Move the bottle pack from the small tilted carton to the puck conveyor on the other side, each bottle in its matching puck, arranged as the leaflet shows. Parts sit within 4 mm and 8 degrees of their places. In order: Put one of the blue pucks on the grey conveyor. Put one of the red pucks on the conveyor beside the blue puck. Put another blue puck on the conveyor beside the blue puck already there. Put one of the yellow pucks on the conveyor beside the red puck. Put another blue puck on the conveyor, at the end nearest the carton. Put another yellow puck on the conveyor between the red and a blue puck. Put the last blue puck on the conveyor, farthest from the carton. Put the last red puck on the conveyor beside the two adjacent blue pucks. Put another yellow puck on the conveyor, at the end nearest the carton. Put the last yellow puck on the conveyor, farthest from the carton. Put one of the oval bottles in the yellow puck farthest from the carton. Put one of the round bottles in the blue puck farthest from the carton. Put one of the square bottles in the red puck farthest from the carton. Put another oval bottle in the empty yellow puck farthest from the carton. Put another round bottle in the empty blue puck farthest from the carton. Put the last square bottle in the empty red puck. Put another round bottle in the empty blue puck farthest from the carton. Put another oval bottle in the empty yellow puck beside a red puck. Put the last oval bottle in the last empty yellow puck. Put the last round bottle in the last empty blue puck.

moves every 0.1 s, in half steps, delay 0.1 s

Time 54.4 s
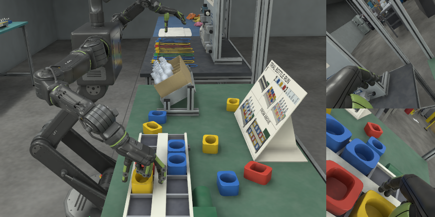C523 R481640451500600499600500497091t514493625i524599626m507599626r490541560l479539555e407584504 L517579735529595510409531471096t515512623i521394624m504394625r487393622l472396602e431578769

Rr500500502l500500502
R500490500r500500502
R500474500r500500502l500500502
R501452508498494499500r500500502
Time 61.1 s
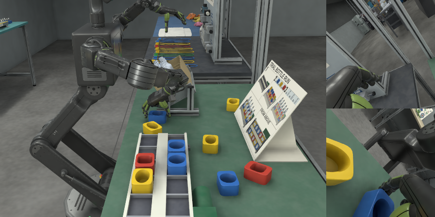C523 R491655596505595531401501515091t515494624i524599626m507600626r490540566l479539559e480583520 L517579736529595510409531471096t515512623i521394624m504394625r487393622l472396602e432579769

hold
Rt500514501i500489500m499490500
hold
Rt500512500i500490499m500489499
Rt501503500i499500500m500500499
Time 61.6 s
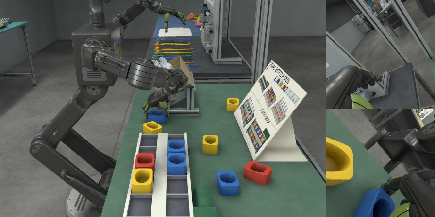C523 R491655596505595531401501515077t515501625i524592626m506593626r490540566l479539559e480583520 L517579736529595510409531471096t515512623i521394624m504394625r487393622l472396602e432579769

Rt501513501i499496501m500497500r500501498l500501498
Rt501523500i499492501m500493499r500500497l500500497
R498490499t500523500i499488501m500490499r500500497
R500474497500504500500t500523499i499486501m500487499r500500497l501500498
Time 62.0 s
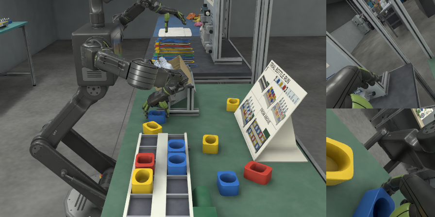C523 R491655596505595531401501515076t515503625i524593625m506593625r490541564l479539558e480583520 L517579736529595510409531471096t515512623i521394624m504394625r487393622l472396602e432579769

R498454483500512500500r500500497l501501498
R494438459500524500500t501524499i499486500r500500497l501501498
R490438439500534500500r500500497l500500498
R488452429502538501500e401482444
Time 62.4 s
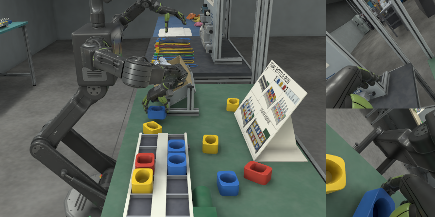C523 R491646592508595530403501524075t515503625i524592626m506593625r490540560l479540555e473580515 L518579736529595509409530471096t515512623i521394624m504394625r487393622l472396602e432579769

R489466424502538501500r500501497l500500498e396492451
R490474426500538500500e397500462
R490480429500538500500e400506472
R492482433499538502500r499501499l500501499e407506479
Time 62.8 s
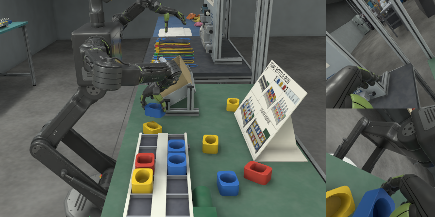C523 R488638576517595527414500551075t515503625i524592625m506592625r490541557l479540552e451578504 L517579736529595510409531471096t515512623i521394624m504394625r487393622l472396602e431578769

R494482434499538502500
R493480435500538500500
R491482434500538500500r500502499l500501499
R493482435500538500500
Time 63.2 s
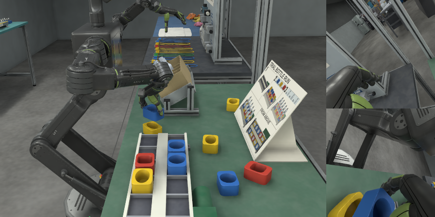C523 R487634561523595522432500573075t515503625i524592625m506592625r490542556l478541552e431580501 L517579736529595510409531471096t515512623i521394624m504394625r487393622l472396602e431578769

R493482435500538500500
R494482434497538500500
R494482431497538500500e442520512
R494480431500538500500e446520513
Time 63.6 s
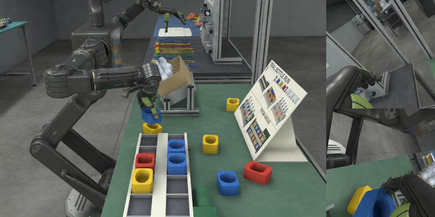C523 R485630546529595514456500590075t515503625i524592625m506592625r490543556l478542551e415582502 L517579736529595510409531471096t515512623i521394624m504394625r487393622l472396602e431578769

R494484427500538500500
R494488421499538502500
R493502423499536502500
R494524431500532500500
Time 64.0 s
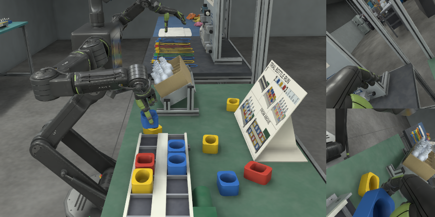C523 R483627529531595505484500599075t515503625i524592625m506592625r490543556l478542551e404585505 L517579736529595510409531471096t515512623i521394624m504394625r487393622l472396602e432578769

R497536452500524500500
R500538477498514499500
R501528496498506499500
R502512501
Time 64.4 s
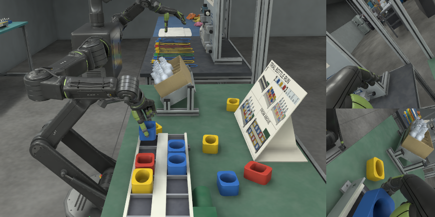C523 R482634518531595499502500600075t515503625i524592625m506592625r490543556l478542551e399586507 L517579735529595510409531471096t515512623i521394624m504394625r487393622l472396602e432578769

hold
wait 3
R503498502
hold
hold
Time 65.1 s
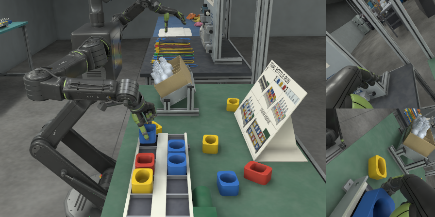C523 R482635518532595499503500600075t515503625i524592625m506592625r490543556l478542551e398586507 L517579736529595510409531471096t515512623i521394624m504394625r487393622l472396602e432578769

hold
R504504501500502503500
R508510499499502504500
R506514499
R503516500
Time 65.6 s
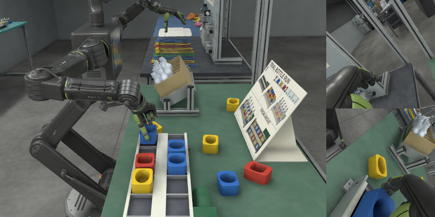C523 R483637518530595498504501600075t515503625i524592625m506592625r490543556l478542551e399585507 L517579736529595510409531471096t515512623i521394624m504394625r487393622l472396602e432578769

R502514501
R502510501
hold
hold
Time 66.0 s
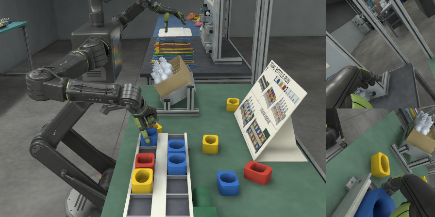C523 R483640518530595498504501600075t515503625i524592625m506592625r490543556l478542551e400585506 L517579736529595510409531471096t515512623i521394624m504394625r487393622l472396602e432578769

R500502500t500518500i500490501m499491500
Rt500506500i500497500m500497500
Rt500499500i500501500m500501500
Rt501497500i500503500m500503500
Rt501496500i500505500m500505500
Rt501494500i500506500m500506500r500498504l500499504
Ri500503500m500504500r500499503l500499503
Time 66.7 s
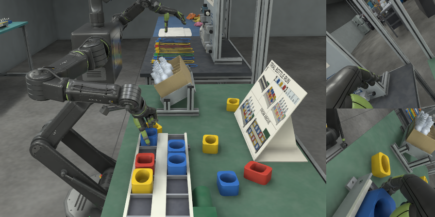C523 R483640518530595498504501600082t514499624i524596625m506596625r490543556l478542551e400585506 L517579736529595510409531471096t515512623i521394624m504394625r487393622l472396602e432578769

Rr500498507l501498505
Rr500499504l500500503
R502490501r500500504l500501503e499510502
R502480501r500500502l500500502e496508502
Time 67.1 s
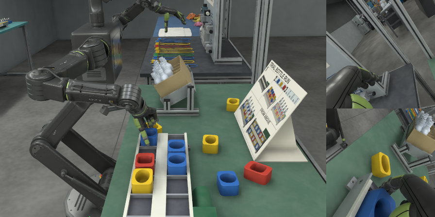C523 R483640518530595498504501600090t515494624i524599625m506600625r490541562l478540556e400585506 L517579736529595510409531471096t515512623i521394624m504394625r487393622l472396602e432578769

R503466500r500500502
R502456501
R502462501r500500502l501500501
R502474501r500499501
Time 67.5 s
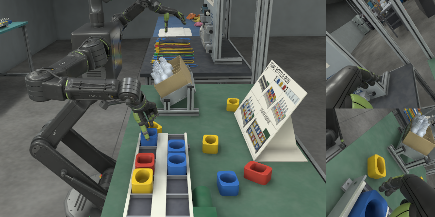C523 R483634518530595498504501600090t515494624i524599625m506600625r490541565l478540558e400586507 L517579736529595510409531471096t515512623i521394624m504394625r487393622l472396602e432578769

R503486500r500499501l500500501
Rl500499501
hold
hold
